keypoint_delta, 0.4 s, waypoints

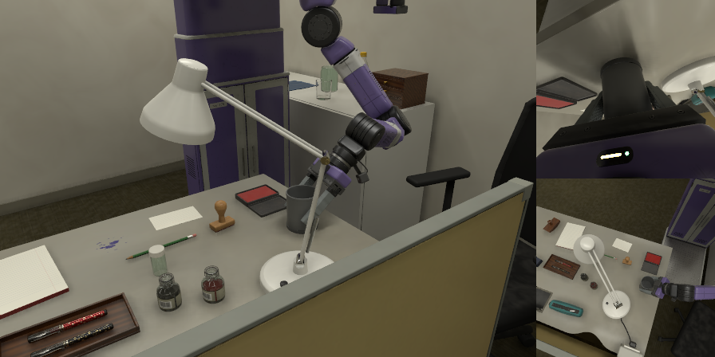R 60 509 918, -66 69 -30, 41 0 -91, 79. Camera 553, -1 41 91, 100 3 0

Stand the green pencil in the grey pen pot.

R500500500487500528512501472
